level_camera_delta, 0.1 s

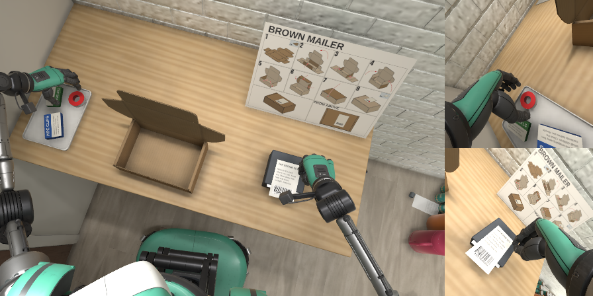R 230 881 155, 0 100 0, 2 0 100, 0, tips 15 42 123, 22 52 126, 4 49 125, -13 50 122, -27 53 109. L -501 943 428, 0 100 -2, -72 -1 -69, 65, tips 14 -6 125, 21 -87 126, 4 -87 126, -13 -88 122, -28 -89 109. Base. Camera 1874, 0 97 25, 100 0 0

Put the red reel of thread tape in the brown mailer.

R500500500t501502500i500497499m500500500r500501500 L498504501501499501502t500501500i500499500m500499500r500500500l500498499 B500500500
